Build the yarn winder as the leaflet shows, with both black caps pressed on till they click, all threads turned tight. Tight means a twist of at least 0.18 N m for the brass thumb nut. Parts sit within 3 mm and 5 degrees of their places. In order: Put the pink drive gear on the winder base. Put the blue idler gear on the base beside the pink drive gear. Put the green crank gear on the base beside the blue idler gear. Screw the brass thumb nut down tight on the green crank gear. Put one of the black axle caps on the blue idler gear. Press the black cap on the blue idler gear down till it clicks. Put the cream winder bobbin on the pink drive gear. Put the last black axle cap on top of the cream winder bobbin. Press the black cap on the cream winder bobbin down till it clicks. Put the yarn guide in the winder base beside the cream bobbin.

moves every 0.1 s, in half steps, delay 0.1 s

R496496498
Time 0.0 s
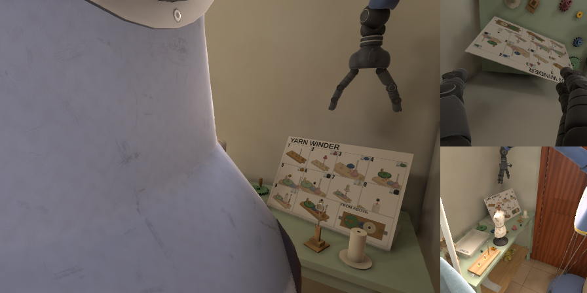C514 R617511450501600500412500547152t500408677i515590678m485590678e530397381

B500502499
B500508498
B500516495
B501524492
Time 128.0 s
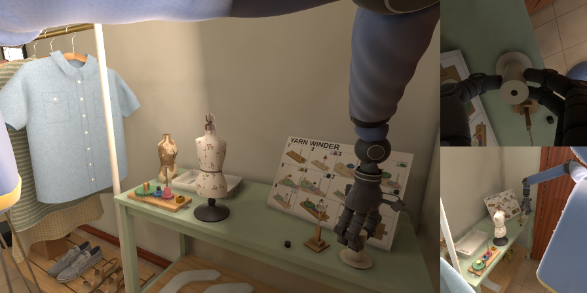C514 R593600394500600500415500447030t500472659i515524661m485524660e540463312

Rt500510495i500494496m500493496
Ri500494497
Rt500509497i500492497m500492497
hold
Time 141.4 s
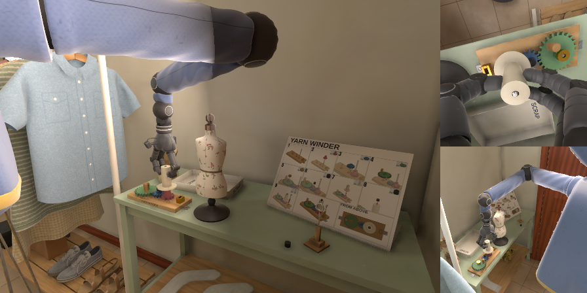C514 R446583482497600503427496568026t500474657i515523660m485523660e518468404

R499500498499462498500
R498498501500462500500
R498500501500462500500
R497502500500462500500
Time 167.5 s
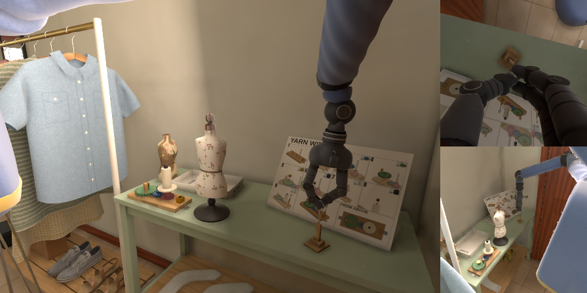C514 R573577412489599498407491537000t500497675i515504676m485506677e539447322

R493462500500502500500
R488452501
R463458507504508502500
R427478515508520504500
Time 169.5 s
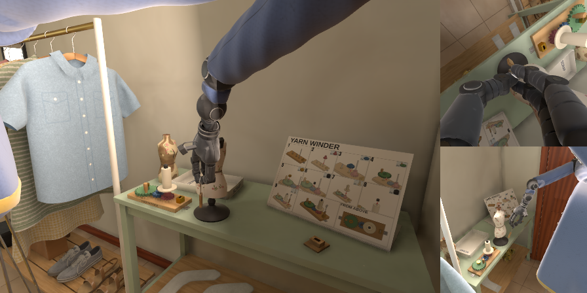C514 R484568434487589543464456582000t500497675i515504676m485506677e538459302

R414496569511528512500e511516581
R427498580510530515500e508514590
R444498584509528513500
R468500582507526513500
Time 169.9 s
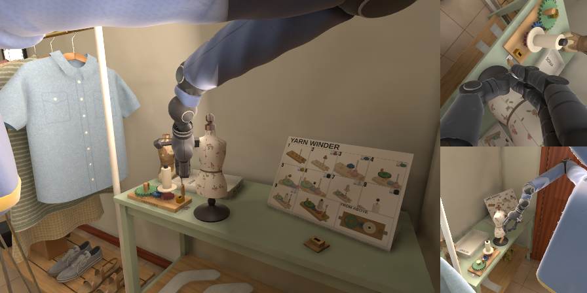C514 R467567449490585551486448584000t500497675i515504676m485506677e541461322

R487504568505520511500
R498514546506514508500
R501518522
R500508507501502502500
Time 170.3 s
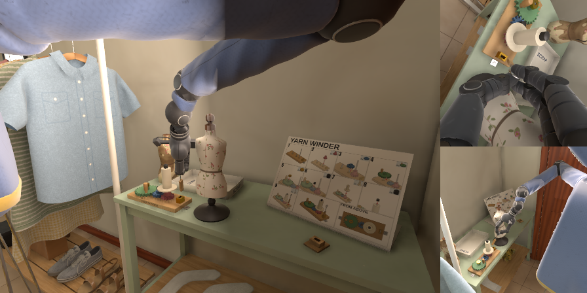C514 R465570462491583555501445583000t500497675i515504676m485506677e541467336

hold
hold
R496498501502500499500
hold
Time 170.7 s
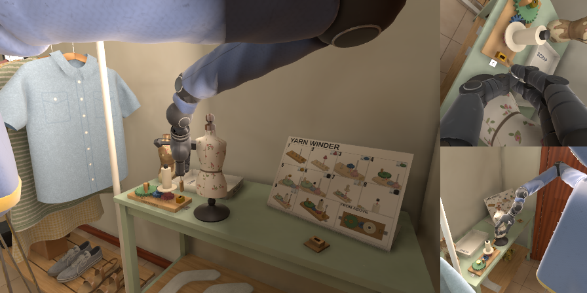C514 R465571462491583555501445583000t500497675i515504676m485506677e541467336

hold
R497502495502498499500
R493506490500496497500e502504489
R492508489500494497500e503504488
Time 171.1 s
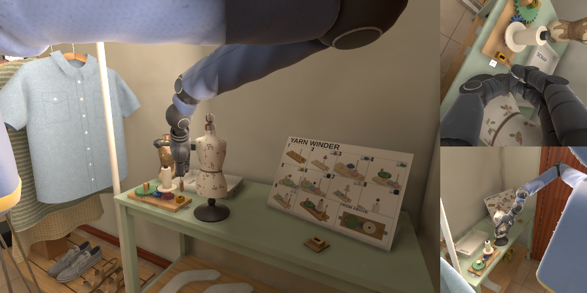C514 R465572461491583556499444583000t500497675i515504676m485506677e541468335

R493506490500494497500
R492508489500494497500
R492508489502494499500
R494508495
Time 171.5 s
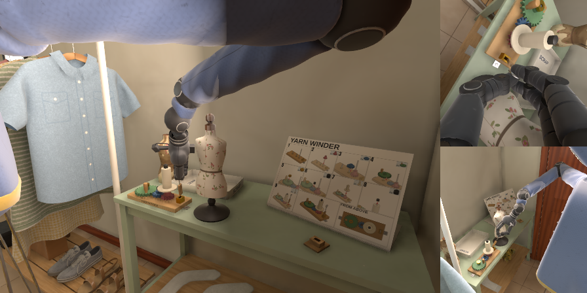C514 R464573460490582556495444583000t500497675i515504676m485506677e541468334

R498508497
R498504497499500498500
R496498498496498498500
R495492513483496497500
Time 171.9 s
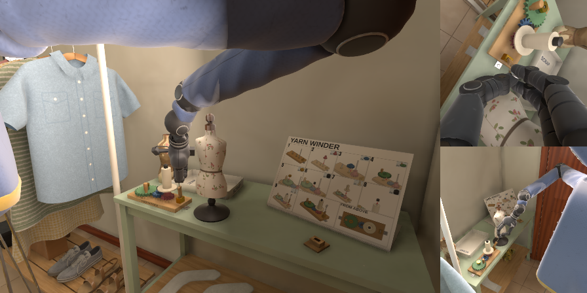C514 R464575459490583556494444582000t500497675i515504676m485506677e541470332

R497488530472494495500
R496488542465494496500t500510495
R493490545462496495500e471430634
R493490545462496495500
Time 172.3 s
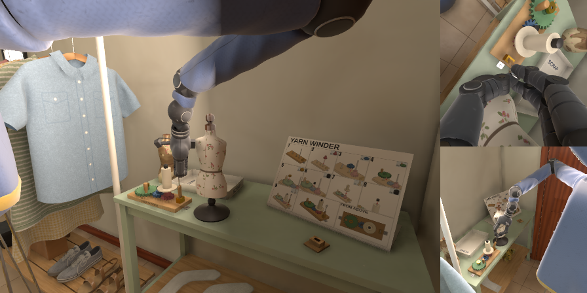C514 R463574465490593535489464593000t500497675i515504676m485506677e537457357

R495492541467498494500
R496494525478500496500
R496496508490500497500
R497496500
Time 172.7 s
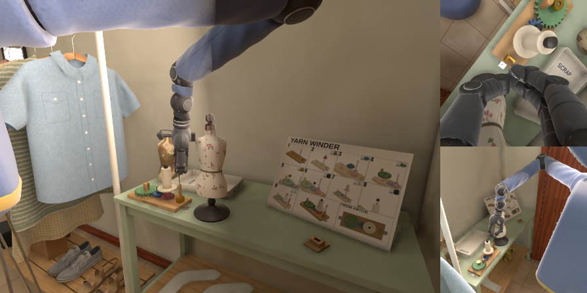C514 R463573471492598519488480597000t500497675i515504676m485506677e532451374

hold
hold
hold
hold
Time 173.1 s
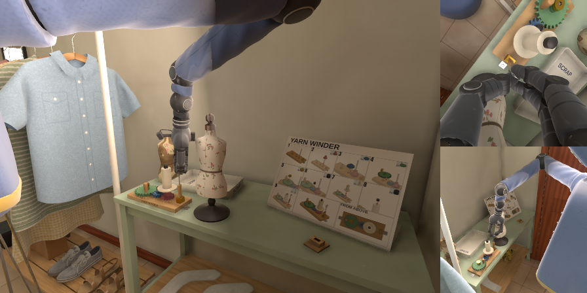C514 R463573471492598519488480597000t500497675i515504676m485506677e531451374

R497500502
hold
hold
hold
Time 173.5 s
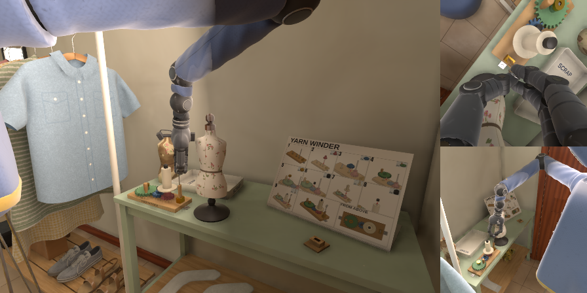C514 R463573471492598519488480597000t500497675i515504676m485506677e531451375

R497498502497500500500
R496500508494500499500
R495500511492500499500
R495500513492500499500
R495500513492500499500
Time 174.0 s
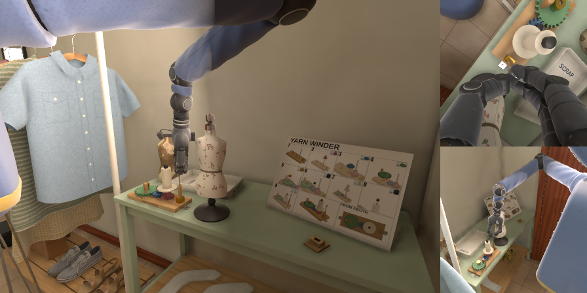C514 R462574472492599515488484598000t500497675i515504676m485506677e529450380

R495502511492500499500
R495504506
R497508502497500500500
R499510498
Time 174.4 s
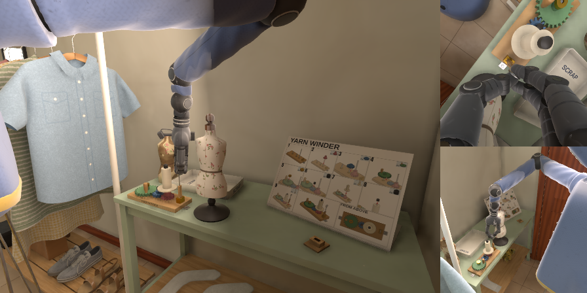C514 R462575474493599510488489599000t500497675i515504676m485506677e527450384

R497510500
R497508500
R496506501
R498506501
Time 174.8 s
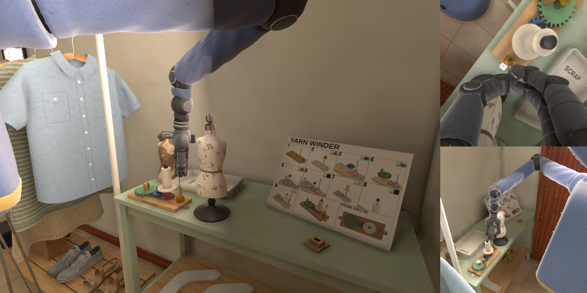C514 R462577474493599510487489599000t500497675i515504676m485506677e527452385

R497498500
hold
hold
hold
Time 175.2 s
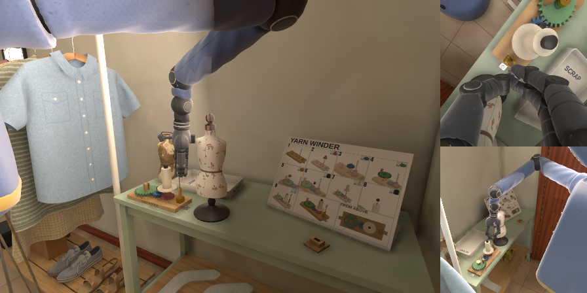C514 R462577474493599510487489599000t500497674i515504676m485506677e527452385

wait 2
Rt500509496i500495498m500492497
Rt500504498i500498499m500496498
Rt500499500i500501500m500501500
Rt500498500i500502500m500502500
Rt500497500i500503500m500503500
Rt500496500i500504500m500504500
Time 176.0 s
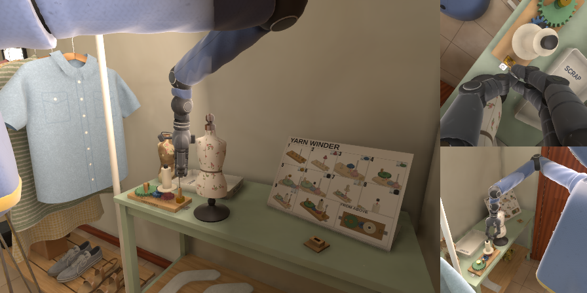C514 R462577474493599510487489599000t500495675i515505676m485508678e527452385

Rt500487501i500513501m500510500
Rt500484501i500516501m500513500
Rt500486502i500513502
Rt500492501i500507501m500507501
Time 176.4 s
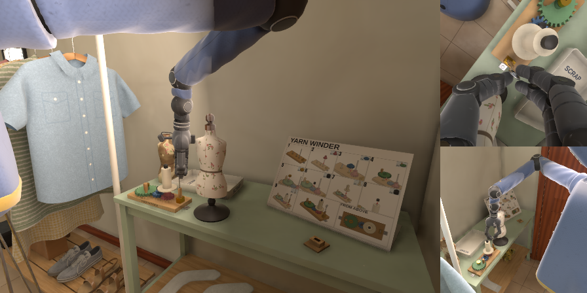C514 R462577474493599510487489599013t500482676i515518677m485518677e527452385

Rt500496501
hold
hold
hold
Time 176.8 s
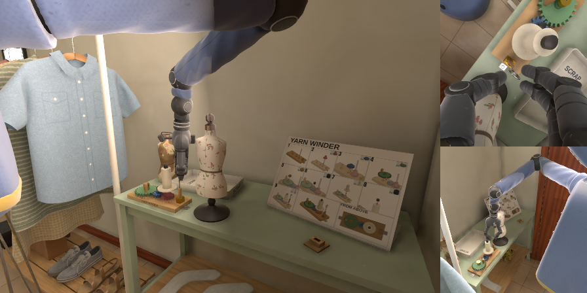C514 R462577474493599510487489599023t500477677i515522678m485522678e527452385

hold
hold
hold
hold
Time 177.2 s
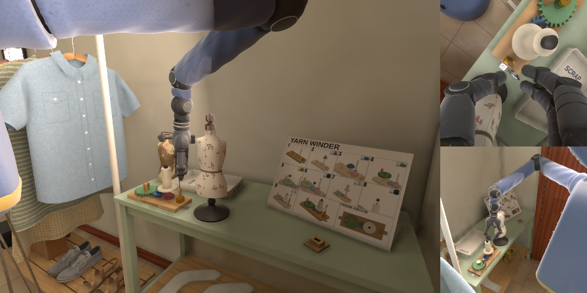C514 R462577474493599510487489599023t500476677i515522678m485522678e527452385

R497472500t500496500i500503500m500503500
R495446496499500498500
R485420486497500495500t500497500
R471410474493500493500e481432508
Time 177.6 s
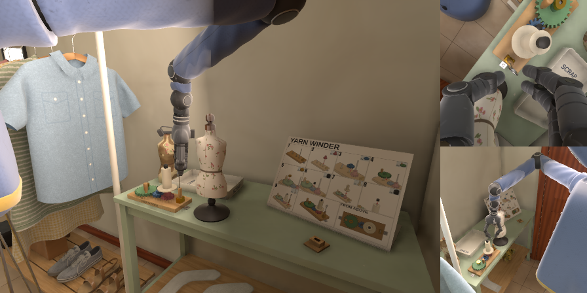C514 R461568473494599509487490599029t500473677i515525678m485525678e527446384

R465412468490500493500i500501500e476428515
R462424468487500492500e474432519
R467444474488500494500e471432518
R476460480491500494500e468432518
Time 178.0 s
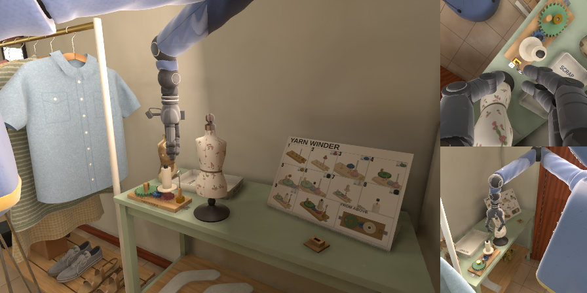C514 R455552466499600503487497599030t500473677i515526678m485525678e521430387

R486478488e478456511
Re494486502
hold
hold
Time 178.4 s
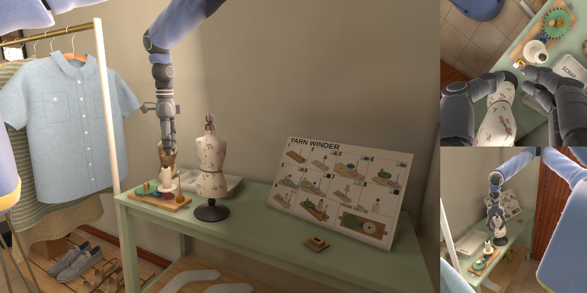C514 R454550465501600500487500599030t500473677i515526678m485525678e518424388

hold
hold
hold
hold
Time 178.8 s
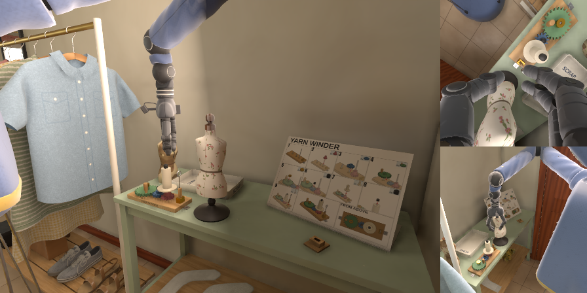C514 R454550465500600500487500599030t500473677i515526678m485525678e518424388

hold
hold
hold
hold
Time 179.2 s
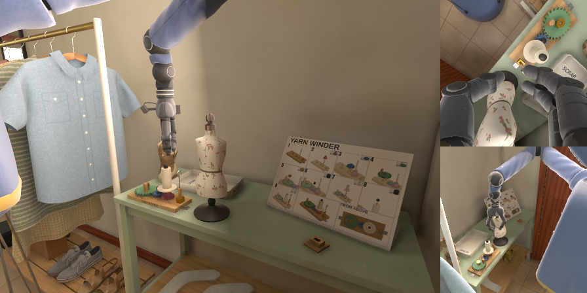C514 R454550465500600500487500599030t500473677i515526678m485525678e518424388

hold
hold
hold
hold
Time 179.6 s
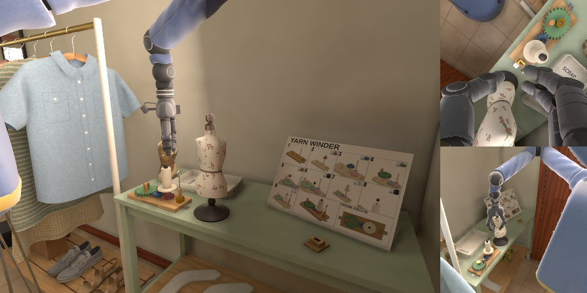C514 R454550465500600500487500599030t500473677i515526678m485525678e518424388

done
